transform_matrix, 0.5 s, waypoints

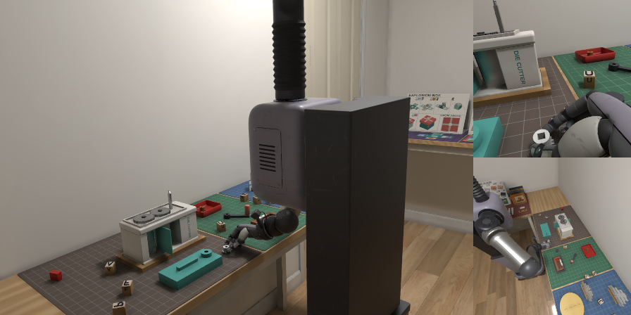R 356 -80 20, 36 73 -57, 90 -44 0, 8, tips 13 24 105, 13 52 106, 5 37 62, -8 34 55. Base. Camera -437 639 552, 69 -68 -23, -71 -70 -5
matrix: 0.255 0.897 0.360 0.356 0.515 -0.441 0.735 -0.080 0.818 -0.002 -0.575 0.020; gripper: 0.008; thumb: 0.013 0.024 0.105; index: 0.013 0.052 0.106; middle: 0.005 0.037 0.062; ring: -0.008 0.034 0.055
base: 0.000 0.000 0.000

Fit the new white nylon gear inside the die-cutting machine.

matrix: 0.255 0.897 0.360 0.360 0.515 -0.441 0.735 -0.078 0.818 -0.001 -0.575 0.043; gripper: 0.000; thumb: 0.014 0.039 0.100; index: 0.015 0.037 0.101; middle: 0.005 0.037 0.057; ring: -0.008 0.034 0.051
